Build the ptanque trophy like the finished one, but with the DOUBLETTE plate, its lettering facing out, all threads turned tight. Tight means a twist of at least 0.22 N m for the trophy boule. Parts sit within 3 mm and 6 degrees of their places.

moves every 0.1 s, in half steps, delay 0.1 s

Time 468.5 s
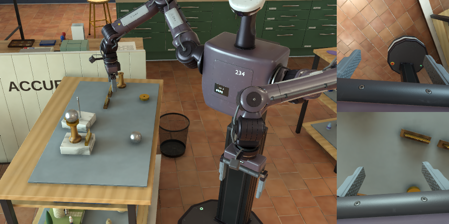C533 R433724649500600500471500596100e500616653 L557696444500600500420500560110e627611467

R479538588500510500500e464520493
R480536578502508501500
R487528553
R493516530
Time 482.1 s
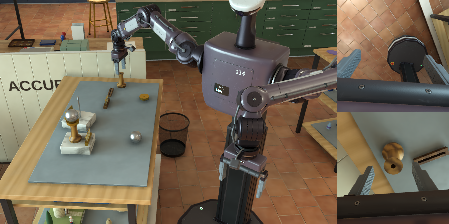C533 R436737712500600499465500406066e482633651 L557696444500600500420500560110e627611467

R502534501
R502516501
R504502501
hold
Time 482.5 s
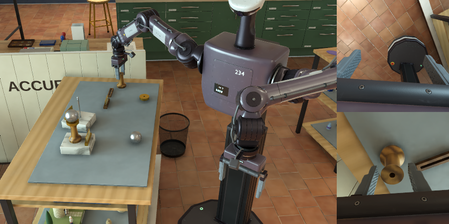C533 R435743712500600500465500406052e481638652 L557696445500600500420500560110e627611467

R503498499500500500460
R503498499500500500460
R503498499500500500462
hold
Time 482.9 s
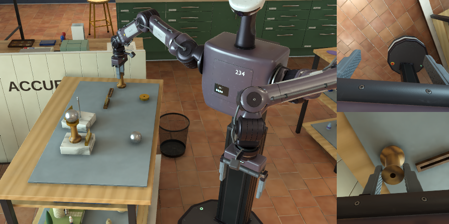C533 R436743712500600500465500406035e481638652 L557696444500600500420500559110e627611467

hold
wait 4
R500478494
R495456483
R487442459502490501500
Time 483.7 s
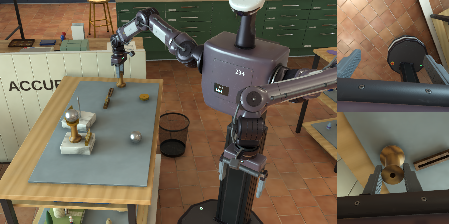C533 R435740711500600500465500406035e481637651 L557696445500600500420500560110e627611467

R478440432500478500500
R472442419500474500500
R470448414497472501500
R468454414497472501500
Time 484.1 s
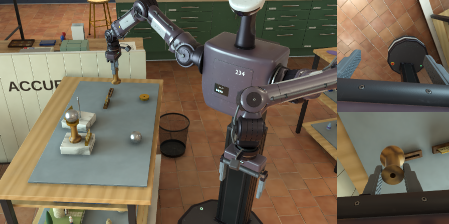C533 R429728696500600501480501402035e479622642 L557697444500600500420500560110e627611467

R470456414498474499500
R470456414500474500500
R468458412500474500500
R468460412498474499500
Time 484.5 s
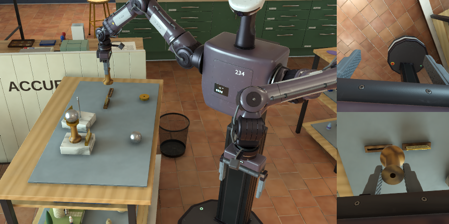C533 R422718676500600501501501400035e477611630 L557696445500600500420500560110e627611467

R468462412498474499500
R468462412500474500500
R468464412500474500500
R468464412497474501500
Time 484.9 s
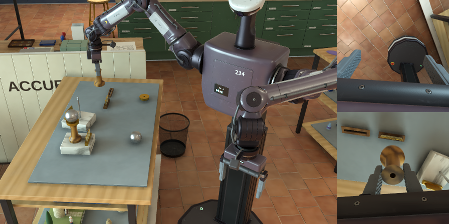C533 R414710656500600501522501402035e477604619 L557696444500600500420500560110e627611467

R468466412497474501500
R468468412500474500500
R467470409500474500500
R467474409500474500500
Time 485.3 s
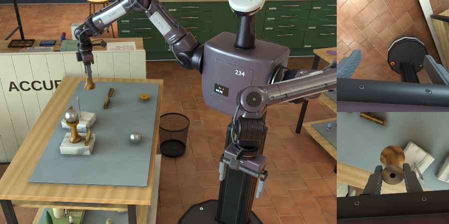C533 R406704636500600500541500409035e477600609 L557696444500600500420500559110e627611467

R468478412499476502500
R472484424499480502500
R480492439498486499500
R488502464
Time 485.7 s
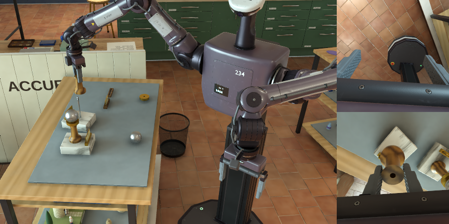C533 R399700618500600500556500417035e476599601 L557697444500600500420500560110e628611467

R494506483
R500506494
R503502497
hold
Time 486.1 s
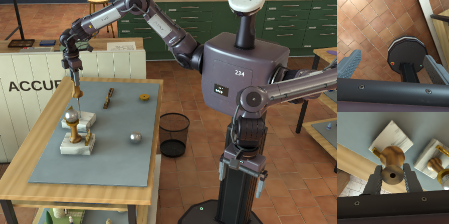C533 R397702614500600500557499418035e474601600 L557696445500600500420500560110e628611467

R503496499
hold
hold
hold
hold
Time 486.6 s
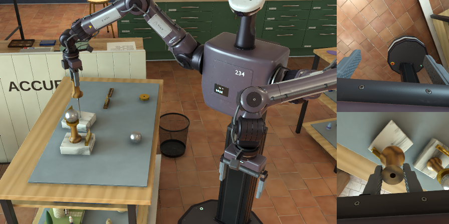C533 R397702613500600500557500418035e474601600 L557696444500600500420500559110e628611467

hold
R506496502
hold
R504498501
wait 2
R502504501
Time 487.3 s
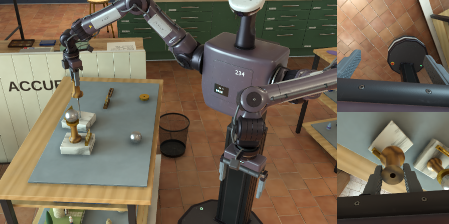C533 R397702614500600500557500418035e474601600 L557696444500600500420500560110e628611467

R501510503
R503516503
R504522501
R504538499
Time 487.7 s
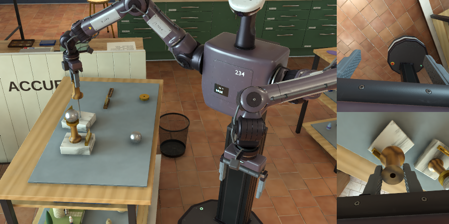C533 R397704614500600500557500418035e473602600 L557696444500600500420500560110e628611467

R503554499
R502566501
R502572501
R502574501e470540493
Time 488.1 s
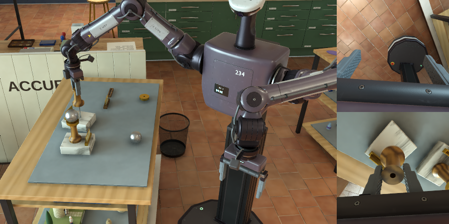C533 R397716614501600500557499418035e469607600 L557696444500600500420500560110e628611467

R504568501
R504550501
R503532499
R504514501
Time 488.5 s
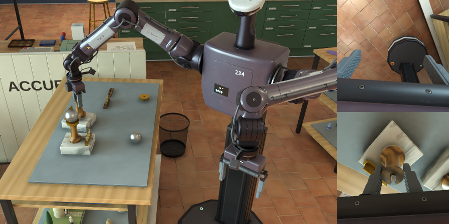C533 R397731614501600500557499418035e463615600 L557696444500600500420500560110e628611467

hold
hold
hold
R502500501502500501513
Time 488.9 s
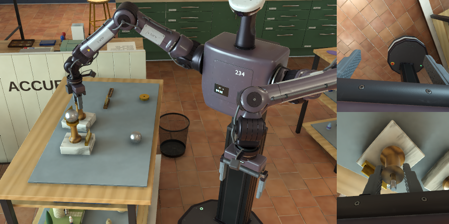C533 R397733614500600500557500418035e462617601 L557696444500600500420500560110e628611467

hold
hold
hold
hold
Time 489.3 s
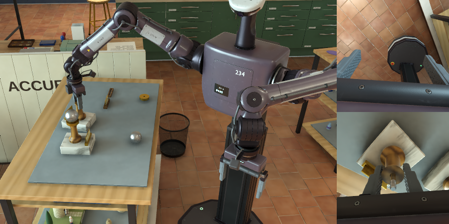C533 R397733614500600500557500418036e462617600 L557696444500600500420500560110e628611467

hold
R504492499
R504470499
R506452502500500500536
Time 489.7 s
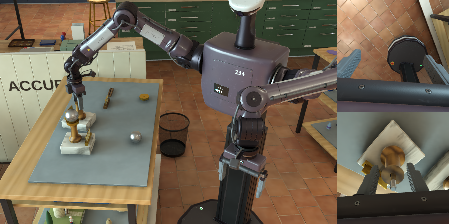C533 R397733614500600500557500418048e462617600 L557696444500600500420500560110e628611467

R520450514
R540462530500502500500
R559480547
R575496562498504499500
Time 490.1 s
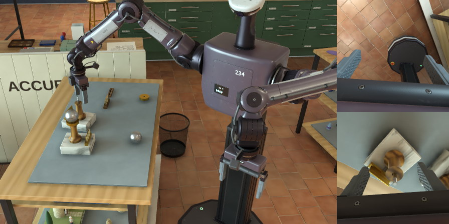C533 R402723618500600500556501417084e467609601 L557697444500600500420500559110e628611467

R582506568
R582512568500504500500e516484508
R582516566502506501500
R583518564
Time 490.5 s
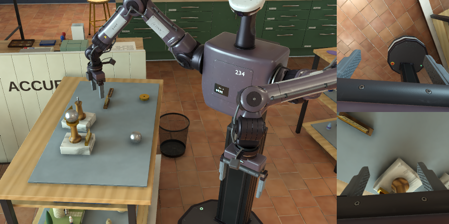C533 R420726633500600500553500415084e473604604 L557696445500600500420500560110e627611467

R583520564500504500500
R582522566
R580524566500504500500
R580526566500506500500
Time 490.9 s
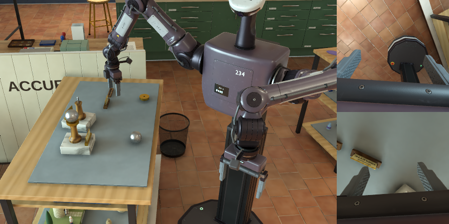C533 R438731648499600500551500414084e474603609 L557696444500600500420500559110e627611467

R579528565e490520528
R579530565500504500500e487526529
R579532563501506498500
R577534562
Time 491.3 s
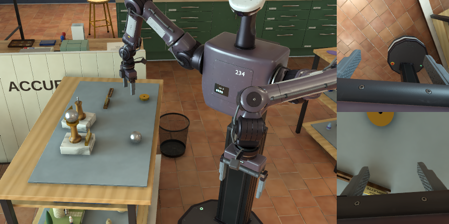C533 R455737662500600500548500412084e473607616 L557697444500600500420500560110e627611467

R571536558500502500500
R562536550
R543528533
R524520517
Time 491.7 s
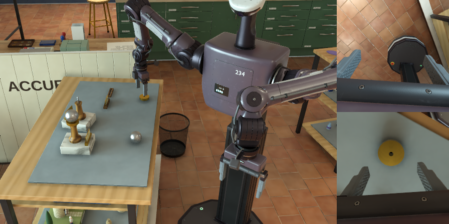C533 R469746674500600500546500411084e471616626 L557696445500600500420500560110e627611467

R512512509502502501500
R506506502
R504502501
hold
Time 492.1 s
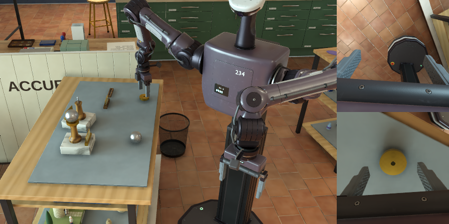C533 R471748675500600500545500411084e470619628 L557697444500600500420500560110e627611467

hold
hold
hold
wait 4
R503524499500500500486
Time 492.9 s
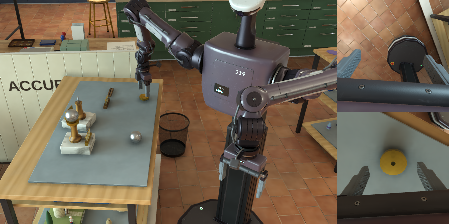C533 R471748676500600500545500411084e470619628 L557696444500600500420500560110e627611467

R503546499
R503546499
R502532501
R504516499499500502500
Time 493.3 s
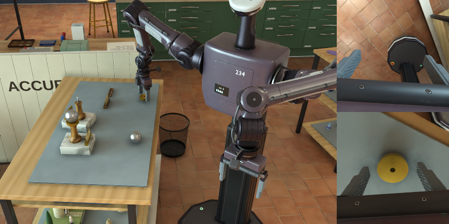C533 R471756675500600500545500411076e469625631 L557696444500600500420500560110e627611467

R504502499
hold
R502498501500500500460
R502498501500500500460
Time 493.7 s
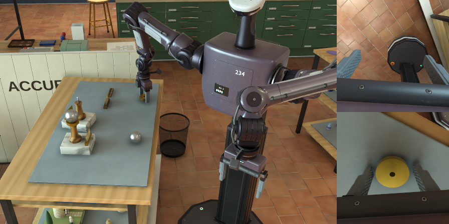C533 R472758675500600500545500411070e468626632 L557696444500600500420500560110e627611467

R502498501500500500460
R502498501500500500490
R502498501500500500490
R502498501500500500490
hold
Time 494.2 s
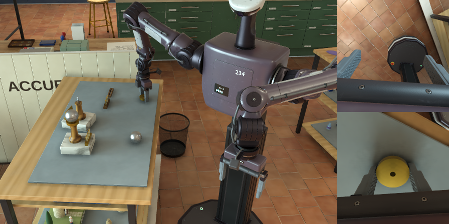C533 R471758675500600500545500411053e468626632 L557696444500600500420500560110e627611467

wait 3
R496480494
R484460486500498500500
R465450468500488500500
R447446453500478500500
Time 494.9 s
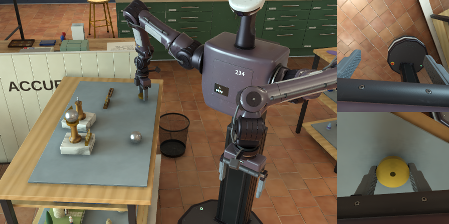C533 R469754674500600500546500411053e469622630 L557696445500600500420500560110e627611467

R436446443500474500500
R432450441500474500500
R429452442500474500500
R429452442497474501500
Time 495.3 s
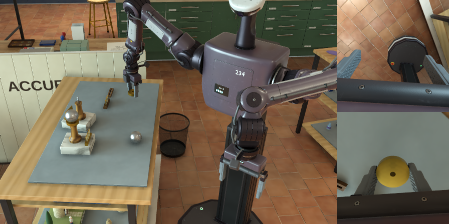C533 R455743662500600501562500421053e471611619 L557697444500600500420500559110e627611467

R430454440497476501500
R430456440500476500500
R430456440500474500500
R429456438500474500500
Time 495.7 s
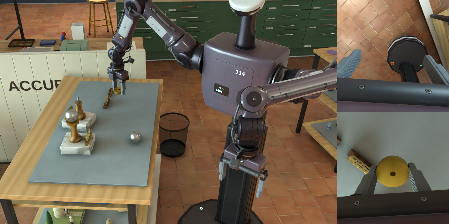C533 R439733649500600500576500435053e473605610 L557696445500600500420500560110e627611467

R428456440500474500500
R428458440499474502500
R427460437499474502500
R427462437499476502500
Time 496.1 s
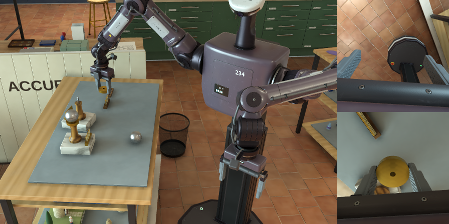C533 R422724635500600500587500451053e474602602 L557697444500600500420500560110e627611467

R428466440500476500500
R430470440500476500500
R438478448499480502500
R450486456499486502500
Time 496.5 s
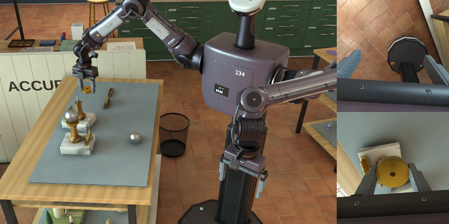C533 R406716621500600500595500469053e471604598 L557696444500600500420500559110e627611467

R470498472
R488504487
R497504497
R500502500
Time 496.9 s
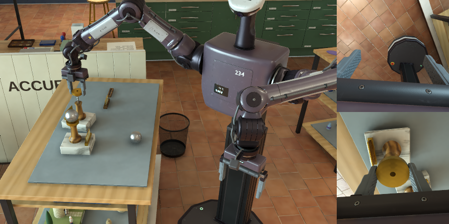C533 R397716614500600500597500475053e468607596 L557696444500600500420500560110e628611467

hold
hold
R503496499
hold
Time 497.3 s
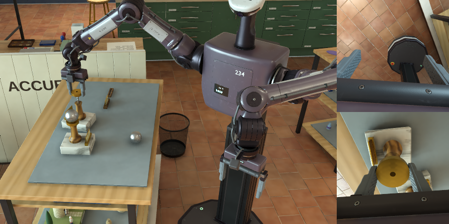C533 R397717614500600500597500475053e468608597 L557696444500600500420500560110e628611467

hold
hold
R504496501
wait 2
R504504501
R504512501
R504516501
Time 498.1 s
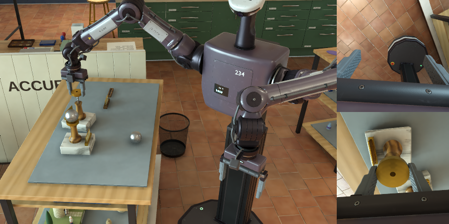C533 R397717614500600500597500475053e468608597 L557696444500600500420500560110e628611467

R504518501
R504524501
R504528501e483522494
R502526501
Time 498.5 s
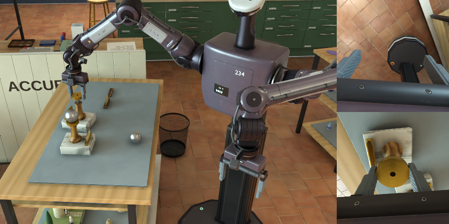C533 R397722614500600500597500475053e466611597 L557696444500600500420500560110e628611467

R502520501
R504510501
hold
hold
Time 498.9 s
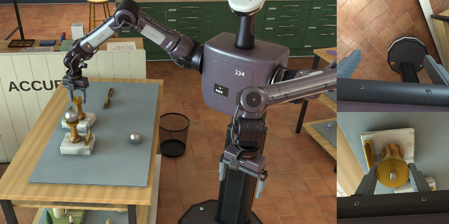C533 R397727614500600500597500475053e464614596 L557696444500600500420500560110e628611467

R504500499500500500513
hold
hold
hold
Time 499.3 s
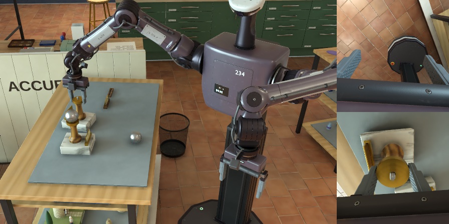C533 R397727614500600500597500475053e464614596 L557696444500600500420500560110e628611467

hold
hold
R504482501500500500521
R502460501
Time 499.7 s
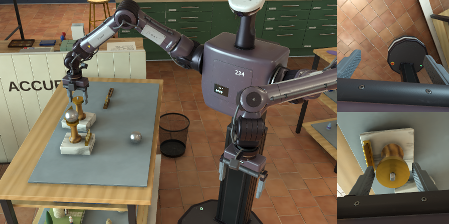C533 R397727614500600500597500475066e464614596 L557696444500600500420500560110e628611467

R512440496500496500500
R532428488500490500500
R549440477499486502500e553440517
R562468469500482500500e556446557
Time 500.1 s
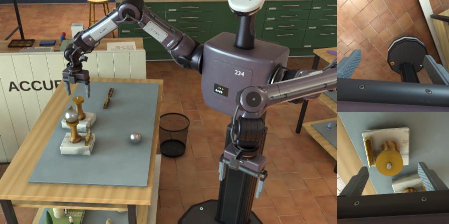C533 R400716613500600500598500478087e469606594 L557696445500600500420500560110e628611467

R573490469501478498500e549464565
R580506467501474498500e540476555
R584518463500474500500e534484547
R587526459500472500500e526492546
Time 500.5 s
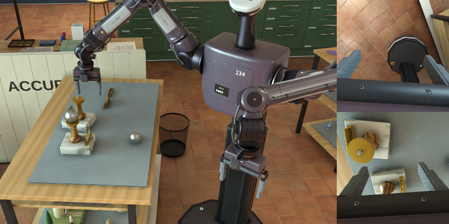C533 R415713606500600500600500495087e482596607 L557696445500600500420500560110e627611467

R587532459500472500500e516504550
R587536461501472498500e506516553
R587540461501472498500e497528556
R584542463500472500500e488536557
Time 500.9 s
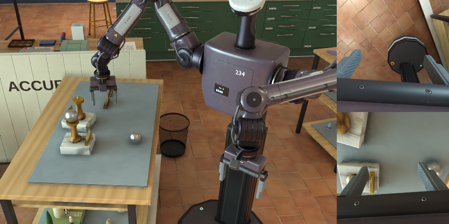C533 R434720596500600500599500516087e486596619 L557697444500600500420500560110e627611467

R581544464500472500500e480548554
R581546464500472500500e471550538
R579548463500474500500e465542513
R572546465500480500500
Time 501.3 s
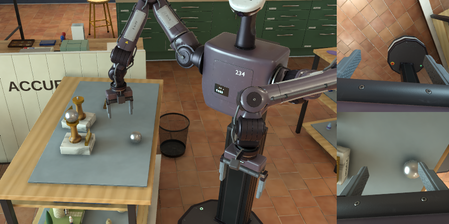C533 R452730588500600500593500538087e483606631 L557696445500600500420500560110e627611467

R566544471501488498500
R547532481498494499500
R527522491
R514512497500500500500
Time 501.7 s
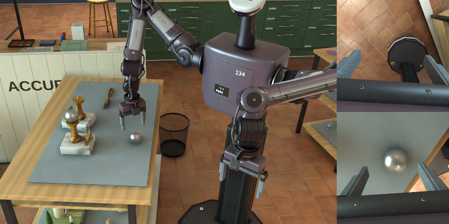C533 R465740581500600500588500548087e475613630 L557697444500600500420500560110e627611467

R509506499
R504502499
hold
hold
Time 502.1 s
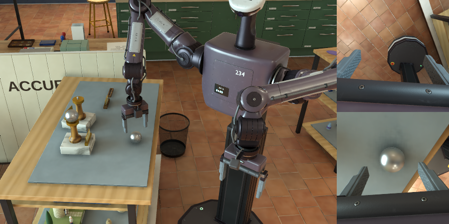C533 R467742581500600500588500548087e473615629 L557696444500600500420500559110e627611467

hold
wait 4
R500522500500500500486
R500548500
R499558502
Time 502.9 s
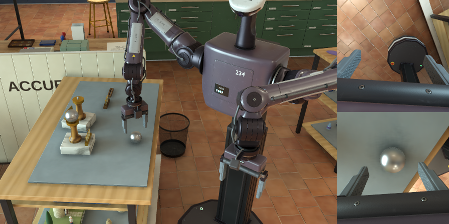C533 R467744580500600500588500548087e472617629 L557696444500600500420500560110e627611467

R499556502
R501544503
R504528501
R504512501
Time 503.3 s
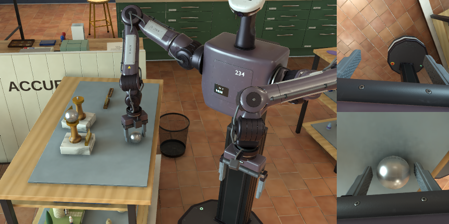C533 R466756581500600500588500548073e465629629 L557697444500600500420500560110e627611467

hold
hold
R502498501500500500460
R502498501500500500460
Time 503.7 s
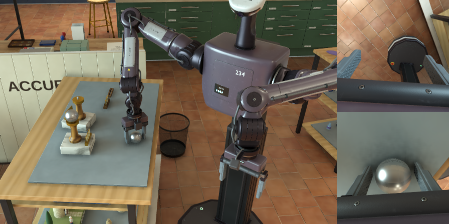C533 R466758581500600500588500548073e465631630 L557696444500600500420500559110e627611467

R504498501500500500460
R504498501500500500460
R502498501500500500460
R502498501499500502490
